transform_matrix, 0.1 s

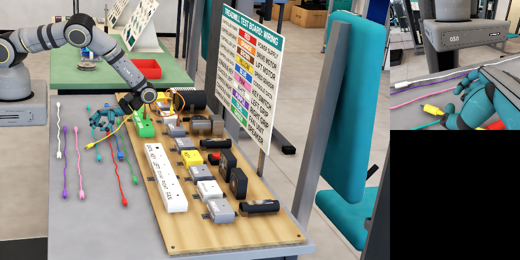R 340 -116 848, -48 -52 -71, -73 68 0, 10, tips 14 23 90, 14 56 92, 5 36 63. Base. Camera 203 -1752 1542, 26 89 -38, 96 -26 7
matrix: -0.481 -0.731 -0.484 0.340 -0.516 0.683 -0.517 -0.116 0.708 0.001 -0.706 0.848; gripper: 0.010; thumb: 0.014 0.023 0.090; index: 0.014 0.056 0.092; middle: 0.005 0.036 0.063
base: 0.000 0.000 0.000

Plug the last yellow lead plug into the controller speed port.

matrix: -0.482 -0.730 -0.484 0.338 -0.517 0.683 -0.516 -0.118 0.707 0.001 -0.707 0.847; middle: 0.005 0.037 0.063
